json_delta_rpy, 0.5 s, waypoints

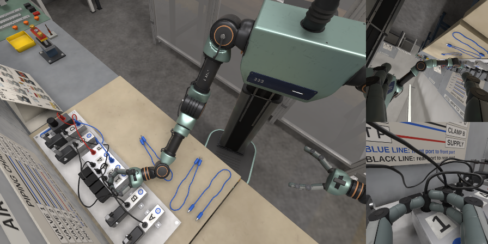R 622 -498 893, 64 -77 -4, -77 -64 2, 6, tips 0 -13 130, 12 11 132, -12 11 132. L 298 190 1058, -23 -91 -34, 93 -10 -36, 126, tips 0 75 145, 12 -74 147, -12 -74 147. Base. Camera 693 -142 1780, -48 -18 -86, -39 92 2

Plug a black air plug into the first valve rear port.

{"right": {"position": {"x": 2.3, "y": -1.1, "z": -2.6}, "rotation": {"roll": 0.5, "pitch": 0.1, "yaw": 0.0}, "grip": 0.00, "thumb": {"thumb_x": 0.0, "thumb_y": 18.5, "thumb_z": -14.8}, "index": {"index_x": 0.0, "index_y": -15.8, "index_z": -11.5}, "middle": {"middle_x": 0.0, "middle_y": -17.5, "middle_z": -11.4}}, "left": {"position": {"x": 3.3, "y": -1.6, "z": -0.4}, "rotation": {"roll": 0.1, "pitch": 0.1, "yaw": 0.0}}, "base": {"forward": -0.4, "left": 0.4, "turn_left": 0.0}}
